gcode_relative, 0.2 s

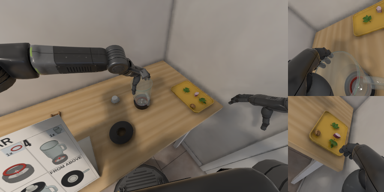R 245 -505 122, 0 0 -100, 96 27 0, 96, tips 15 -25 116, 21 119 116, 4 120 118, -12 119 114, -28 116 93. L 473 -66 154, 0 -1 -100, -72 70 -1, 96, tips 15 8 123, 22 -116 118, 4 -111 125, -12 -106 122, -28 -103 103. Base. Head -10 49. Camera 70 -16 544, 65 -11 -76, -17 -99 0

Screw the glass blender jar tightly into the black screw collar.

T1 G91 G1 X0.1 Y-0.3 Z-0.2
T2 G91 G1 X1.4 Y0.8 Z0.7 A0.3 B0.4 C-14.9 S91.5
